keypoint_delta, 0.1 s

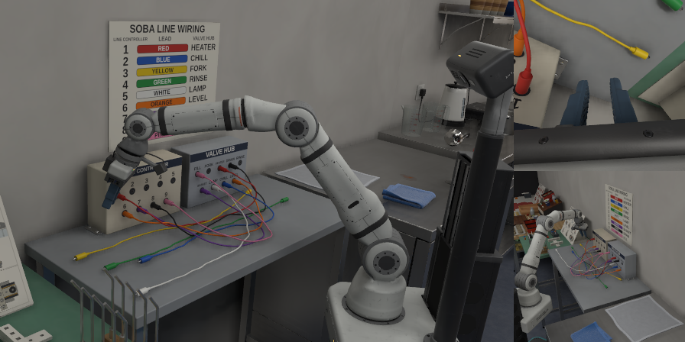R -327 550 1312, -35 94 3, -7 0 -100, 23. Base. Camera 681, 3 32 95, 100 -9 0

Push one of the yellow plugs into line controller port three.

R493512489489499486504499487 B500500500
